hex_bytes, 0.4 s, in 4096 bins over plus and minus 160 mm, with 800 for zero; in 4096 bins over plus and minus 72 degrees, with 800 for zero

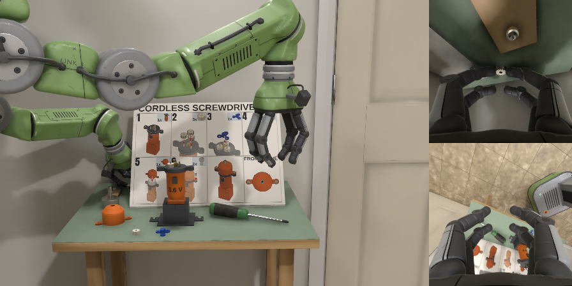R 120 208 822, 0 100 0, -89 0 -45, 33, tips 18 -24 147, 18 24 147, -18 24 147, -18 -24 147. L -259 409 1293, 21 86 46, -91 0 42, 14, tips 18 15 130, 18 -15 130, -18 -14 131, -18 14 131. Base. Camera 418, 0 21 98, 100 1 0

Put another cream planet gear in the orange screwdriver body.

800800800800800800BD3800800800800800800800800800800800800800800800800800800E0A8008178018007E080180084B8018007B5801800800800
